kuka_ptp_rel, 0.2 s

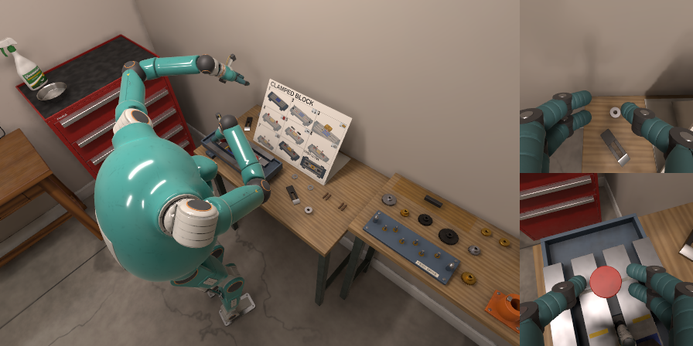R joints 64 -5 -53 83 46 -73 85, 351 287 83, 5 60 -80, 100 -7 1, 42, tips 0 -30 145, 12 29 146, -12 31 147. L joints 54 88 -39 113 58 -62 145, 558 395 226, 69 8 -72, 12 -99 0, 30, tips 0 24 145, 12 -23 146, -12 -23 146. Torso joints 476. Base. Camera 5 -710 1066, 28 56 -78, 82 -56 -11

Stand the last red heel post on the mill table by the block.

R: PTP_REL {A1 0.71, A2 0.07, A3 0.64, A4 0.75, A5 0.34, A6 -1.06, A7 0.51}
R: GRIP(42.8)
R: SET_middle({middle_x 0.0, middle_y -1.4, middle_z -0.5})
L: PTP_REL {A1 1.40, A2 -0.15, A3 0.26, A4 -0.61, A5 1.94, A6 -1.83, A7 -0.77}
L: GRIP(42.1)
L: SET_thumb({thumb_x 0.0, thumb_y 9.1, thumb_z -0.1})
L: SET_index({index_x 0.0, index_y -8.9, index_z 0.1})
L: SET_middle({middle_x 0.0, middle_y -8.9, middle_z 0.0})
